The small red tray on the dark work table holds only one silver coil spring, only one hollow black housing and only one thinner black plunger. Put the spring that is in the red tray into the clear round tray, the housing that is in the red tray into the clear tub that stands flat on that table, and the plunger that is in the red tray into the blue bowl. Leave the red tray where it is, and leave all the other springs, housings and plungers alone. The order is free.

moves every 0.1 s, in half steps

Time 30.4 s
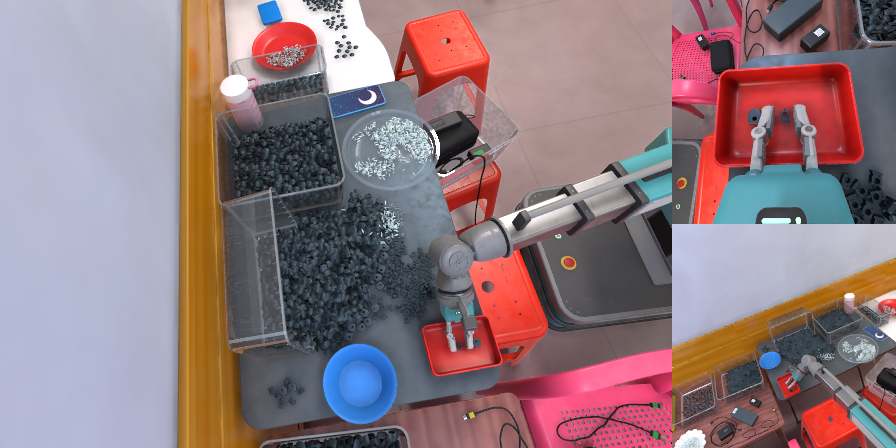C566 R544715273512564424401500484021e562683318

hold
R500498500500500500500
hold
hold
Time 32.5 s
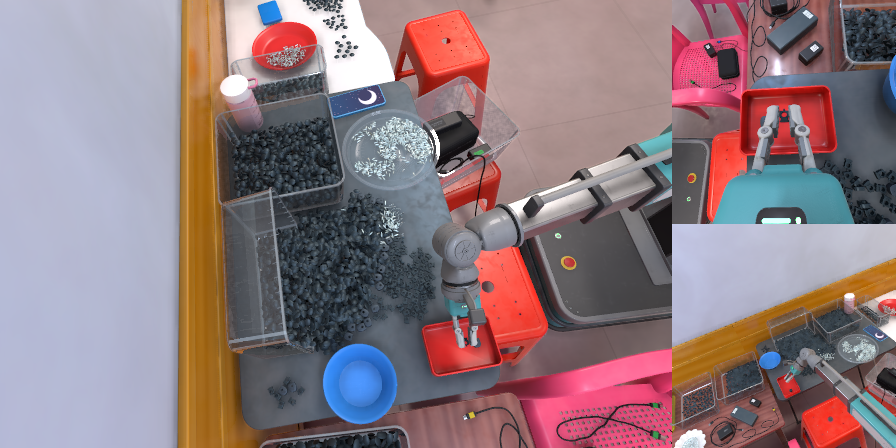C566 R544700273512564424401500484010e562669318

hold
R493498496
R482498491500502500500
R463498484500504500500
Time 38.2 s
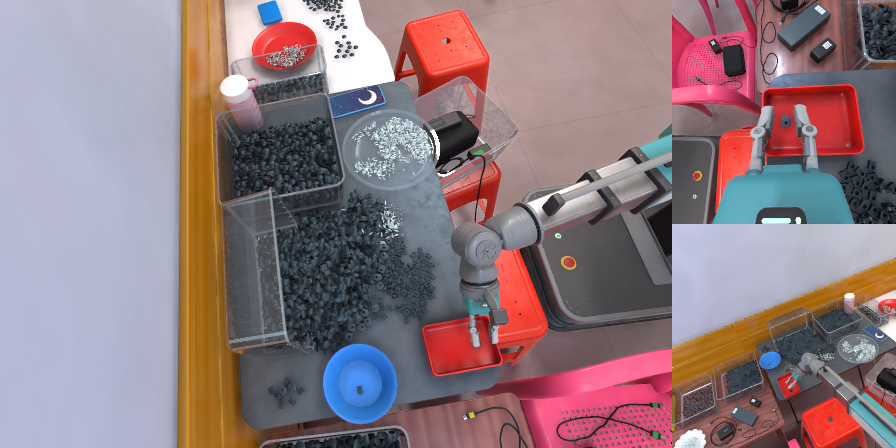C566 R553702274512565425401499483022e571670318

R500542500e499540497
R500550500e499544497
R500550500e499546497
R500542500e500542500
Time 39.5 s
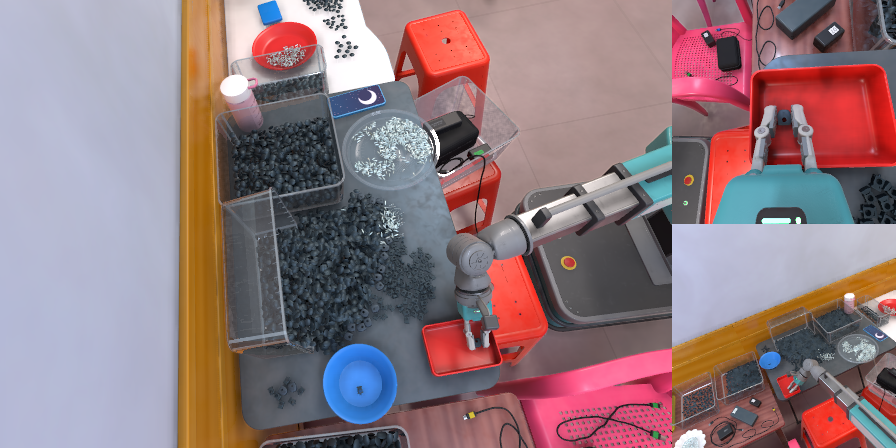C566 R553714274512565425401499483016e571683318

hold
hold
hold
hold
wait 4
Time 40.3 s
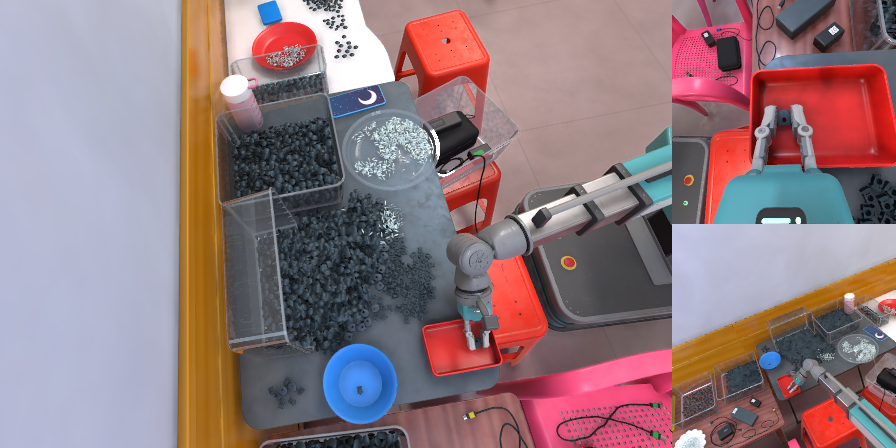C566 R553714274512565425401499483015e571683318

R500496500
R500482500e500482500
R500466500e500466500
R500450500e499458502
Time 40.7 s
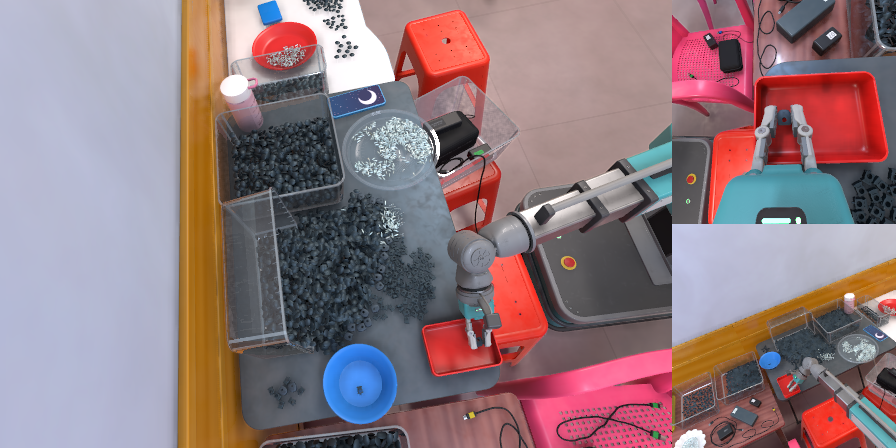C566 R553710274512565425401500483015e571679318

R500442500e500456504
R502444501e501454503
R502446501e499456502
R500450500e498456499
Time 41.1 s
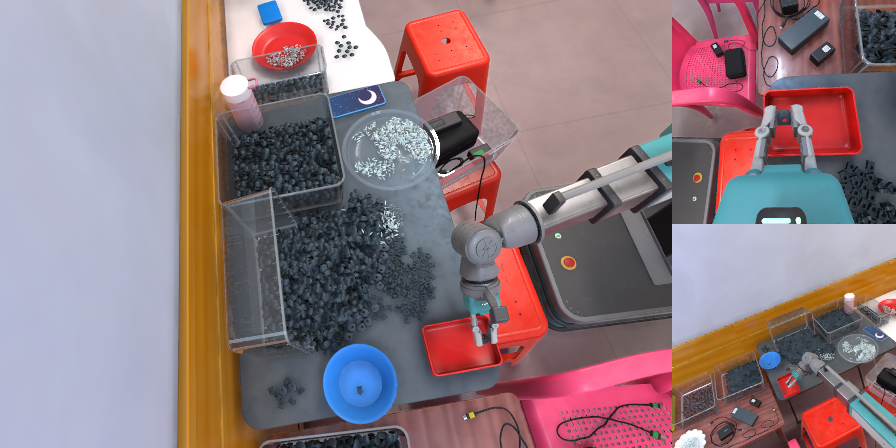C566 R553699274513564424401499483015e571669319

R500462500e499458494
hold
hold
hold
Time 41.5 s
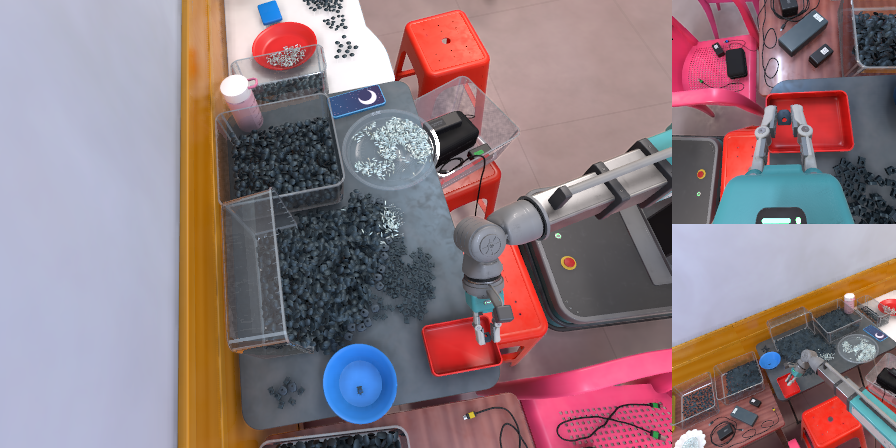C566 R553695274512565425401500483015e571663318

hold
hold
R490496508498502499500
R479492522497504498500
R463488541492506497500
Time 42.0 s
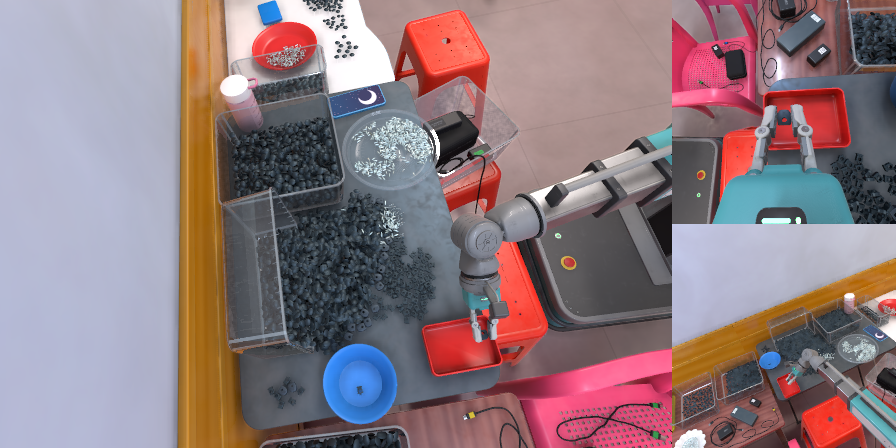C566 R551695276512564424401500485015e569663320

R449484555488508500500
R436482569487512499500
R431480577485516498500
R429480581484518499500
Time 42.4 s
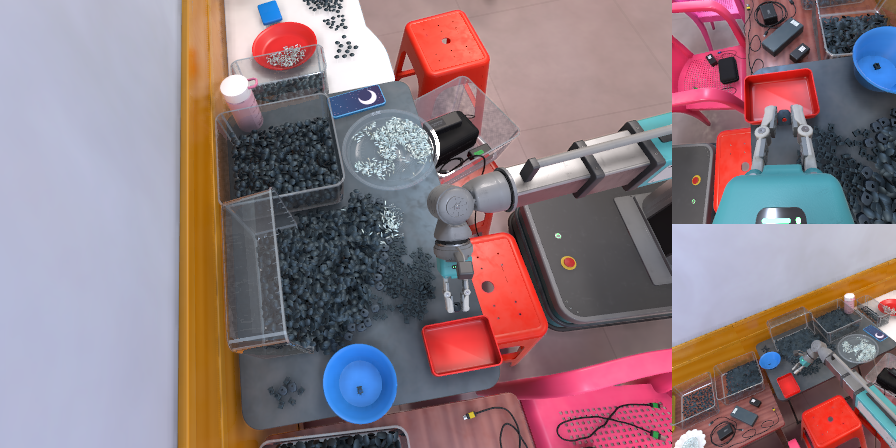C566 R538691290506557418400500493015e560663335

R427480579486520500500
R427480579487522502500
R427480579487524502500
R428482578487524502500
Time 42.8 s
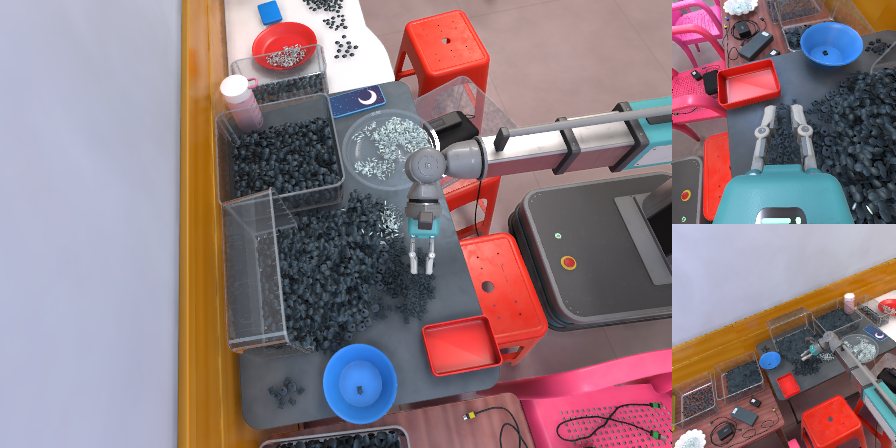C566 R522687308492548413400500509015e552663352

R428484578489524503500
R427488579493526503500
R427492579497526501500
R427496579497526501500
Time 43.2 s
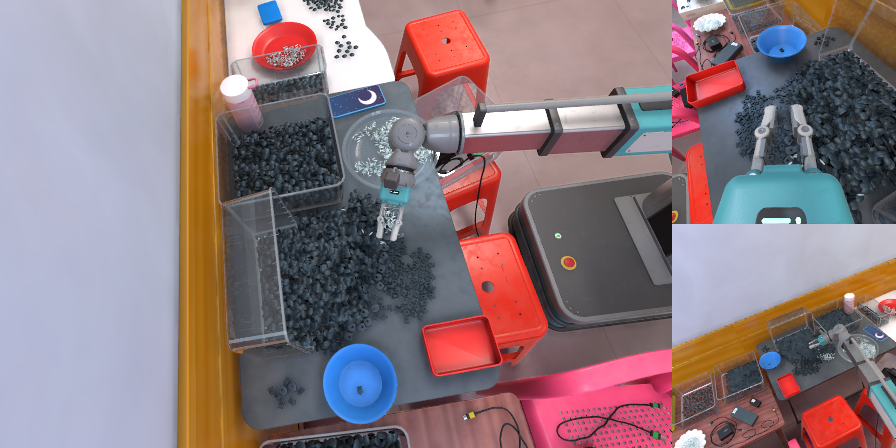C566 R507684325475543413404499527015e544663366

R427500579499526502500
R427500579500526500500
R426500581500528500500
R427498579502526501500
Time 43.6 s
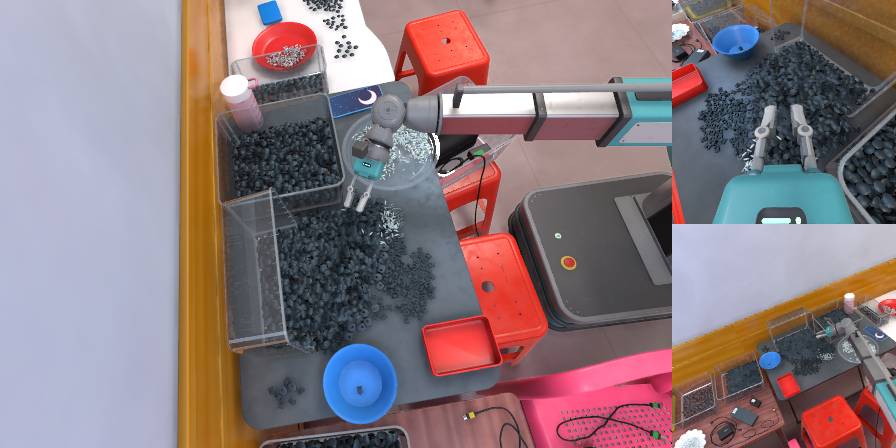C566 R491684343459542419411500545015e536664379

R427498579502526501500
R425500578500526500500
R425500578499524502500
R427500579501522503500
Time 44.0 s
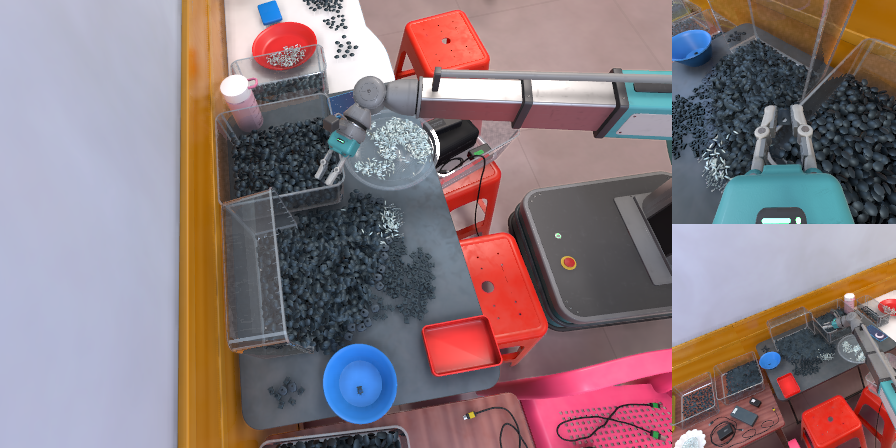C566 R475684360445542428421499561015e527663390

R427500579502522501500
R427500579501522498500
R428506578503520495500
R441524560513516487500
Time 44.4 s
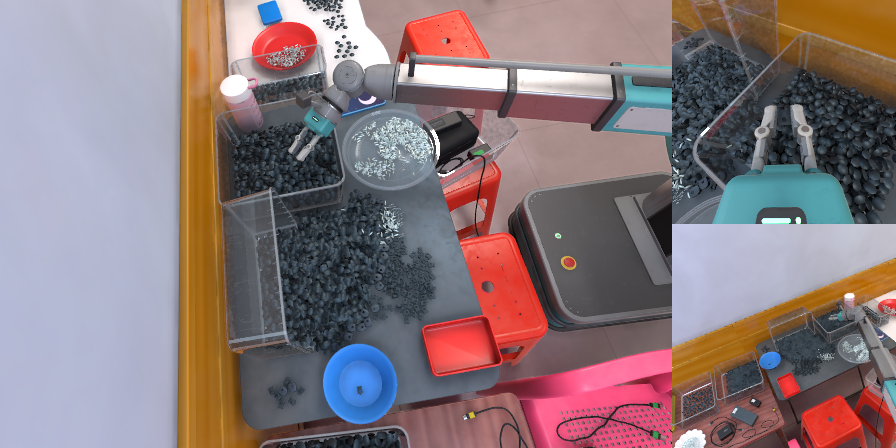C566 R460685378435543438431499572015e516664402

R457542542523512479500
R475550525525510475500
R485552512524508473500
R492550505525506471500
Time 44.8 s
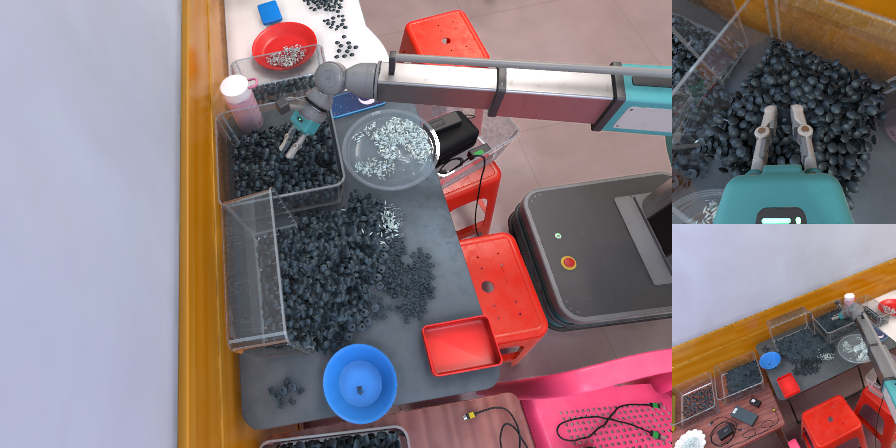C566 R453695384440563451436499577015e507664402

R494546501526504469500
R496540500522502472500
R498532499519502477500
R500522500513500482500
